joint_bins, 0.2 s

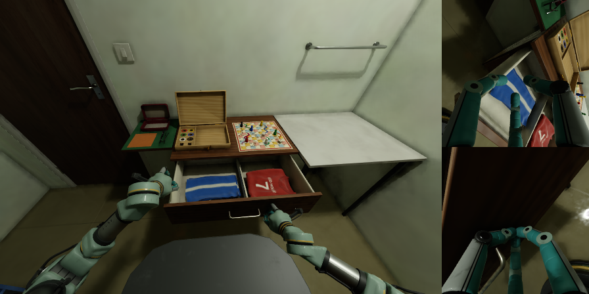R joints -4 45 -38 122 8 -67 -101, 422 -267 64, 76 0 -65, -65 -1 -76, 0, tips 0 -6 144, 6 6 146, -7 5 146. L joints 26 31 -39 128 45 -112 -95, 525 190 218, 74 1 -67, 67 1 74, 33, tips 0 24 146, 21 -12 146, -21 -12 146. Torso joints 286. Base. Head -5 40. Camera 108 -8 749, 76 -7 -65, -9 -100 0

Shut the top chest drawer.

131 127 128 124 126 133 128 0 128 136 122 117 122 118 139 122 119 128 128 128 128 128 128 128 59 128 128 128 128 128 128 128 128 128 128 128 128 128 128 128
